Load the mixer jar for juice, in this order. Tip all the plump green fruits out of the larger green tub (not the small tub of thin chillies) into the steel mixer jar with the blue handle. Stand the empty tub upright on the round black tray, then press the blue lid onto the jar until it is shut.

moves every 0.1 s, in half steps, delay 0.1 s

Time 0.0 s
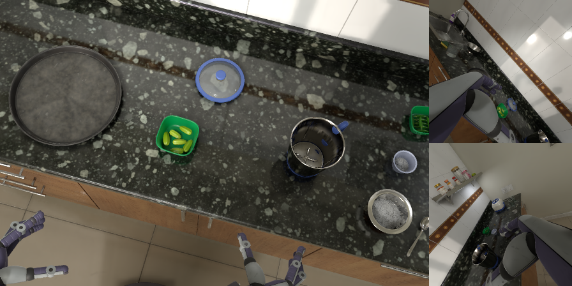C570 R546750283512545589595520477106t516488636i528615637m506616638r482616634 L433748284584528546552480417106t517512636i528385637m506384638r482384634

hold
Rt500498500i500503499m500501500
Rt500491496i501512494m500507496r500503498
Rt500482490i502522486m500515490r499512493
Rt502477485i503524481m500522484r498520487
Rt504481484m500520483r498520485
Rt500489489i501509490m500512489r498517485
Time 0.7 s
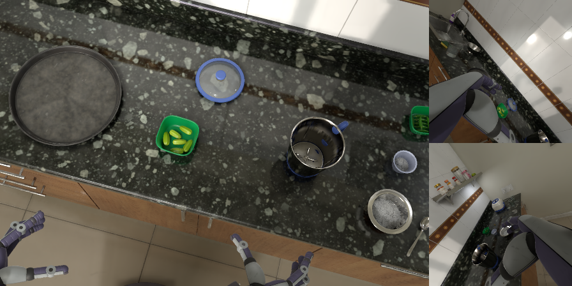C570 R546750283512545589595520477106t516474629i530632628m505627631r482624629 L433748284584528546552480417106t517512636i528385637m505384638r482384634

Rm500508492r499510490
Rr499506494
Rt499500500i500498501m500500501r500499500
R487506510498500499500t499504503i499493506m500493507r501495505
R466514528498500496500t500507507i499490510m500489510r501490509
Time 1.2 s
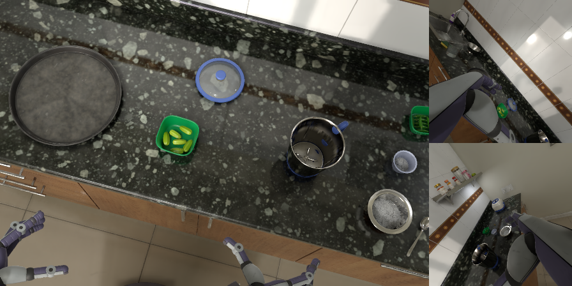C570 R546750283512545589595520477106t517459616i532645615m506646615r479645612 L433748284584528546552480417106t517512636i528385637m505384638r482384634

R450524547494498494500t500504504i499496505m500494505r500496504
R442534556493498493500t500504504i499495504m500496504r501495504
R437542565493498493500i500498501m500499500
R435548571493498493500t500505503i500494503m500497501
R442552572493498493500t500501501i500499501m500499501
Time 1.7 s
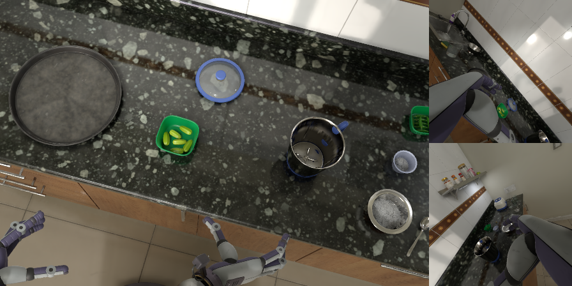C570 R534756294513548587596515477106t517466622i531635623m505636624r480636620 L433748284584528546552480417106t517512636i528385637m506384638r482384634

R444554576493498493500t500503502i500499501m500499501
R450554575494498494500t500509505i500496502m500497501
R450556575494498494500t500501500i500499500m500499500
R448560576493498493500t500497499i500502499m500501500
R448558574494496491500
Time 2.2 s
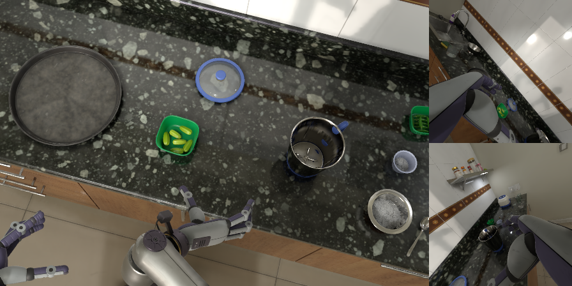C570 R517772317516553583597506478106t517473626i530630626m505632625r480634621 L433748284584528546552480417106t517512636i528385637m506384638r482384634

R445560570495496492500
R443560566495498492500
R441562565495498492500
R441564562495498492500
R442568563495498492500
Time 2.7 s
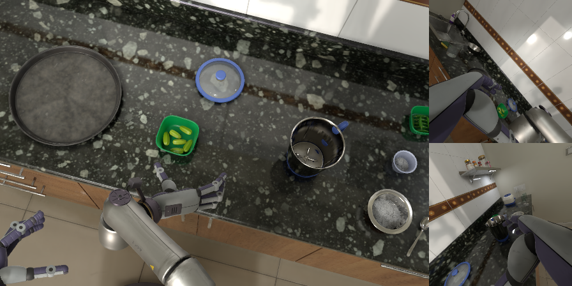C570 R502789336519556581598497479106t517468625i531633625m506634625r480634621 L433748284584528546552480417106t517512636i528385637m506384638r482384634

R448570562497498493500
R455576562497496493500
R463580560495496492500
R473582559496498491500
R482582557498500492500
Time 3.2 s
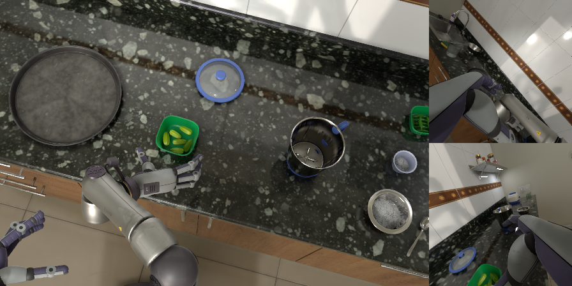C570 R490807351521558579598490481106t517468625i531633625m505634625r480634621 L433748284584528546552480417106t517512636i528385637m505384638r482384634

R491574549497498493500
R498564538496498495500
R500544526
R499518509
hold
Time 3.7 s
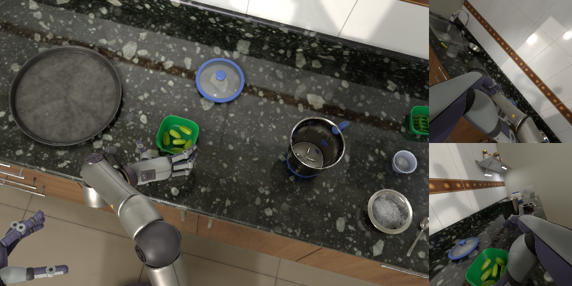C570 R487828365525559577597483482106t517468625i531633625m505634625r480634621 L433748285584528546552480417106t517512636i528385637m506384638r482384634

R500498500
Ri500499501r500499501
R504510509t500501500
R508528521500498500500r500501500
R512542531500496500500t500503501i500499500r500497503
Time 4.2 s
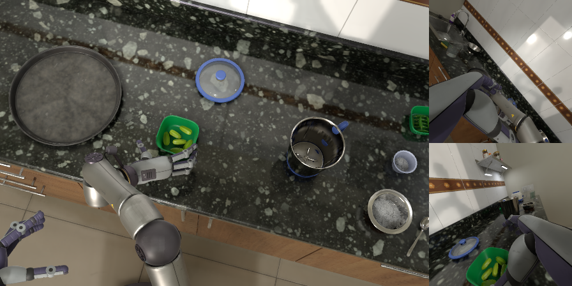C570 R487828365524559577597483482106t517468624i530633625m505634625r480634621 L433748284584528546552480417106t517512636i528385637m506384638r482384634

R514548534500496500500t500504502i500497501m500499500r501495505
R513546536t500501501i500497502m500497502r500498502
R511546535t500503502i500497503m500495504r500496503
R508540529t500506504i500498503r501495503
R508532521t500504503i500496503m500496504
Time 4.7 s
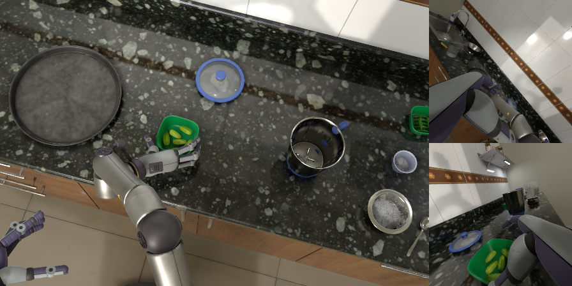C570 R490840375523559578597483484106t517472627i530630628m506631627r481630625 L433748284584528546552480417106t517512636i528385637m505384638r482384634

R504518512t500501500i499495503m500496503
Rt499500500m500496503
Rt500502501
Rt500502500m500499500r501495503
Rt500506502i500496502m500498501r501494504
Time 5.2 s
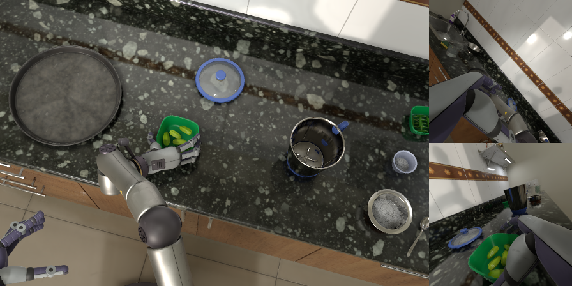C570 R491845378523559578597483484106t516476629i529624631m505626632r481625628 L433748284584528546552480417106t517512636i528385637m505384638r482384634

Rt500504503i500496503m500494504r500496503
Rt500508505i499492505m500489505r501493503
Rt500508505i499490505m500488504r501489502
Rt500506503i499489503m500499500r501488502
Rt500498498i499490501m500501499r501494500
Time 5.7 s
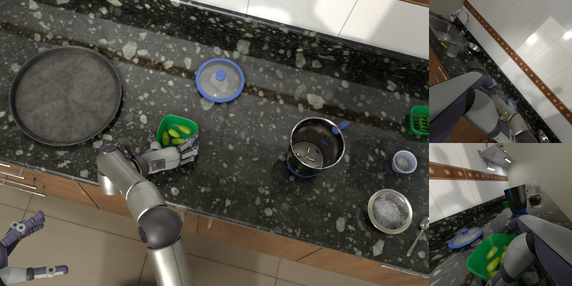C570 R491845378523559578597483484106t516483633i529618636m505619636r482617633 L433748284584528546552480417106t517512636i528385637m505384638r482384634

Rr500499500
Rt500502500i500500501m500498500r500499500
Rt500510504i500499501m500497501r500498500
Rt500515505i500496501m500496501
Rt500515505i500493501m500495501r500497501
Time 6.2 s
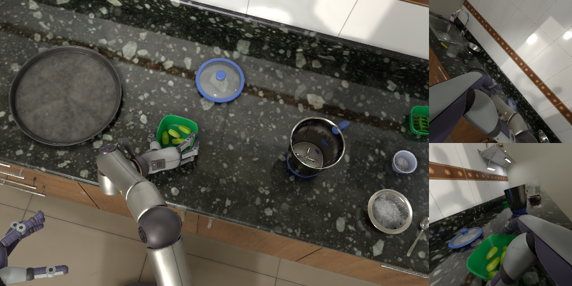C570 R491845378523559578597483484106t517485634i528607639m506619636r483609633 L433748284584528546552480417106t517512636i528385637m506384638r482384634

Rt499512503m500493501r500496501
Rt499510502r501494501
Rm500491502r501494501
hold
Rt498508502
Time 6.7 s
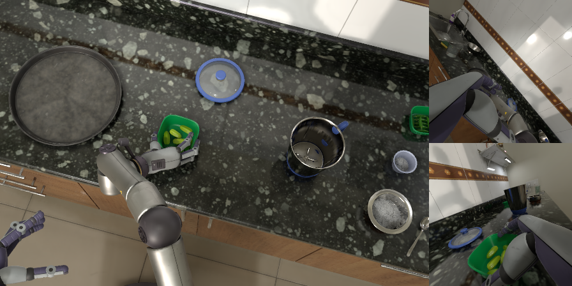C570 R491845378523559578597483484105t517489636i527600640m506621635r483611633 L433748284584528546552480417106t517512636i528385637m505384638r482384634

R502494501
R503476499
R508456498500498500500
R517440496
R526428492500498500500t499513503i500496499m500488502r501494501
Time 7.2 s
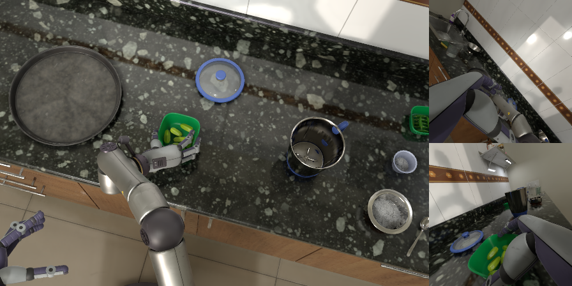C570 R493838378522559578597483485105t516489635i527600640m506620636r483611633 L433748284584528546552480417106t517512636i528385637m505384638r482384634

R541420487500496500500
R555416482500492500500
R566422480500492500500
R574428479500492500500
R579434478500492500500
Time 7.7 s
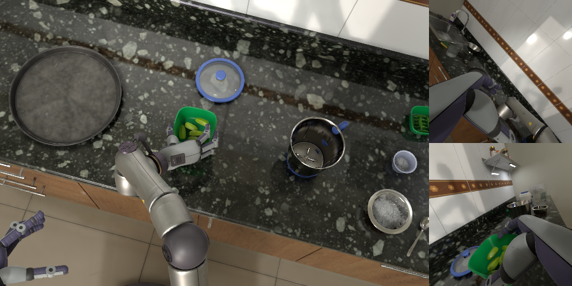C570 R504819374518559579598483490102t517489636i527596639m505620636r483610634 L433748284584528546552480417106t517512636i528385637m506384638r482384634

R583438476500492500500
R585446472500492500500
R591452471500494500500
R592460472501494498500
R595462471500492500500
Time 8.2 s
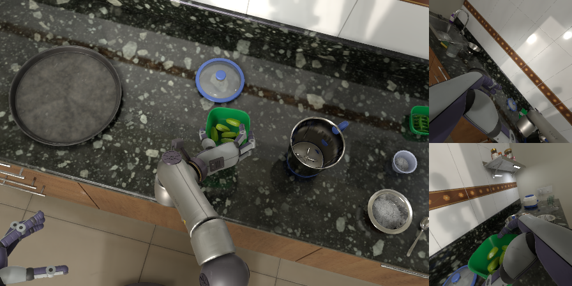C570 R529803367511559580599484498102t517489636i527596639m506620636r483610634 L433748284584528546552480417106t517512636i528385637m505384638r482384634

R595468471498492499500t498511503m500489502
R599474469
R598480466498498499500
R596480465498498499500
R596480465494500494500
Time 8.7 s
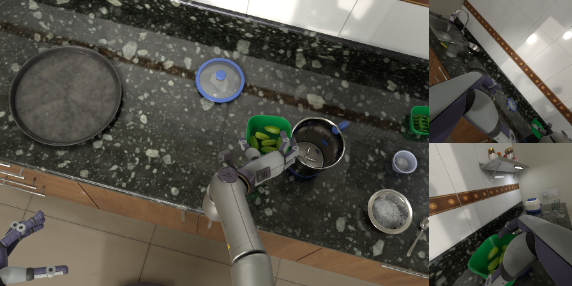C570 R553796359507559580598483503105t516486635i527596639m506620637r483611634 L433748284584528546552480417106t517512636i528385637m506384638r482384634

R593482468488502488500
R594482469485502486500
R597484468483500485500
R595488467483500485500
R595492467483502485500
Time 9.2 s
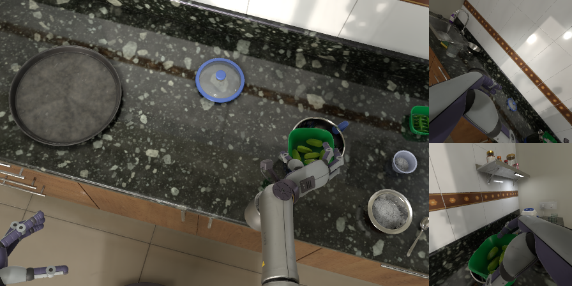C570 R579791350513567573596474506105t516486635i527596639m506620637r483611634 L433748284584528546552480417106t517512636i528385637m505384638r482384634

R592496469483502485500
R585500472483500485500
R573500477486500489500
R555502482489502491500
R531502491
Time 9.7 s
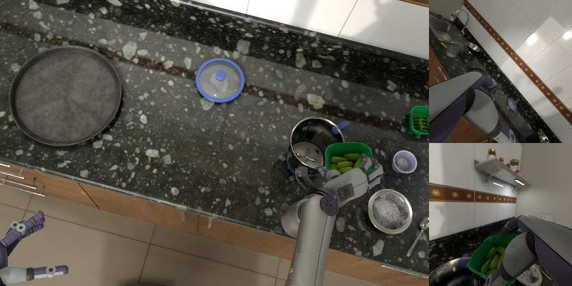C570 R603791342522575562593464511105t516486635i527596639m505620637r483611634 L433748284584528546552480417106t517512636i528385637m505384638r482384634

hold
hold
hold
hold
R495496504493500493500
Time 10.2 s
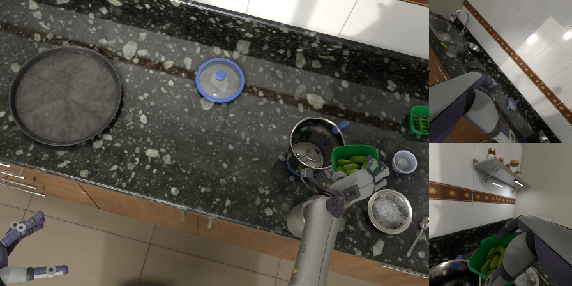C570 R607791340524576560592462511105t516486635i527596639m506620637r483611634 L433748284584528546552480417106t517512636i528385637m506384638r482384634

R491492511483498485500
R486490515478500482500
R484488518475500480500
R481490523474500477500
R480492525472500476500
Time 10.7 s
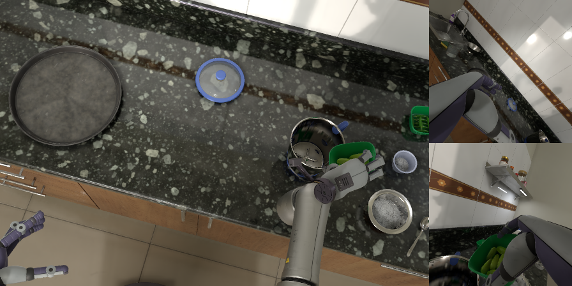C570 R605789343536581546585451520105t516486635i527596639m505620637r483611634 L433748284584528546552480417106t517512636i528385637m505384638r482384634

R478494524472500476500
R478494524474500477500
R480496525474500477500
R480500525472500476500
R481502523472500476500
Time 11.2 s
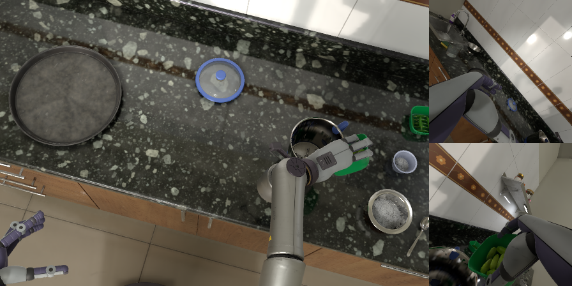C570 R600788349554580525573441534105t516486635i527596639m506620637r483611634 L433748284584528546552480417106t517512636i528385637m505384638r482384634

R482502522474500477500
R482502522472500476500
R482504522472500476500
R482506522472500476500
R479506522472500476500
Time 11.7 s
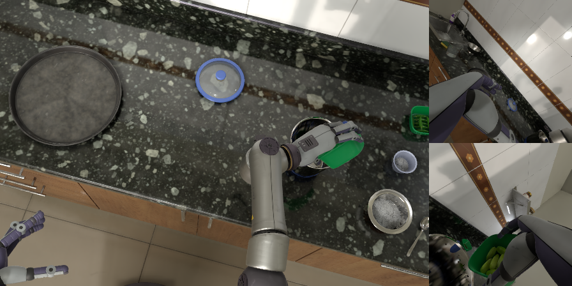C570 R595788354571571505559437550105t517486635i527596639m505620637r483611634 L433748284584528546552480417106t517512636i528385637m505384638r482384634

R480508521474500477500
R481508523474500477500
R482508522472500476500
R482510522472500476500
R483510520472500476500
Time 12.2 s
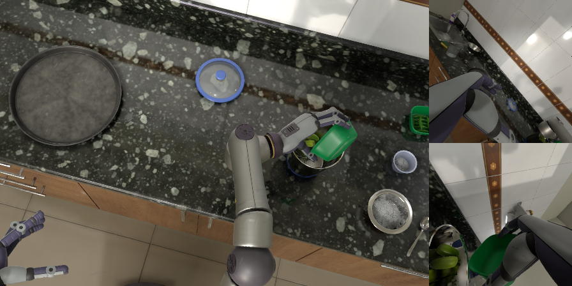C570 R591789359584552489546440566105t517486635i527596639m505620637r483611634 L433748284584528546552480417106t517512636i528385637m506384638r482384634

R483510520473500479500
R483512520473500479500
R484514518474500477500
R485514517478498479500
R490512513482500484500
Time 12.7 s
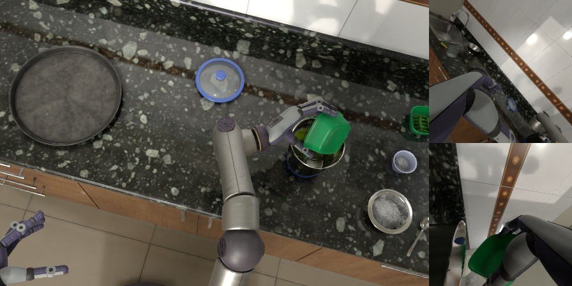C570 R587792364593529478534450580105t517486635i527596639m505620637r483611634 L433748284584528546552480417106t517512636i528385637m505384638r482384634

R496506507489500491500
hold
hold
hold
R475496506501500503500
R449492514504500505500
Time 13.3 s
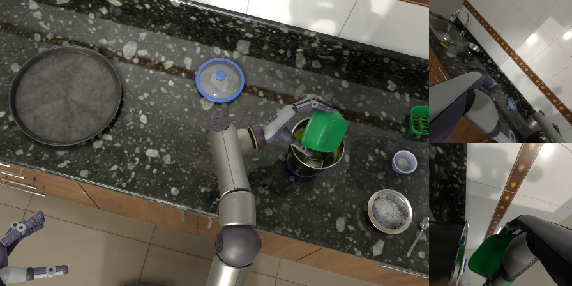C570 R586792366595523477531454583105t517486635i527596639m506620637r483611634 L433748284584528546552480417106t517512636i528385637m505384638r482384634

R428490517506498509500
R420490519507498511500
R409488522511496516500
R404488523514496520500
R399484523515496526500
